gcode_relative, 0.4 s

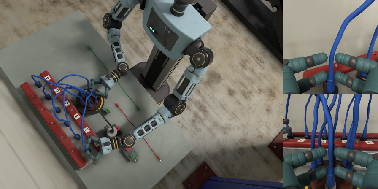R 539 3 151, 100 9 -5, 9 -100 1, 10, tips 18 -14 108, 19 12 108, -19 13 108, -19 -13 108. L 746 220 175, 91 -42 -1, -42 -91 0, 10, tips 19 14 108, 19 -13 108, -19 -13 108, -19 13 108. Base. Camera 721 334 1263, -33 -14 -93, -76 63 17

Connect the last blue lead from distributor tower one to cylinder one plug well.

T1 G91 G1 X-0.1 Y0.3 Z0.0 A0.0 B0.0 C0.0 S21.3
T1 M100 (thumb) 0.0 -1.1 -0.5
T1 M100 (index) 0.0 0.5 0.2
T1 M100 (middle) 0.0 0.7 -0.5
T1 M100 (ring) 0.0 -0.3 0.9
T2 G91 G1 X0.5 Y0.2 Z-0.4 A0.0 B0.0 C0.0 S21.4
T2 M100 (thumb) 0.0 1.2 0.3
T2 M100 (index) 0.0 -1.2 0.3
T2 M100 (middle) 0.0 -0.8 0.9
T2 M100 (ring) 0.0 0.8 0.2
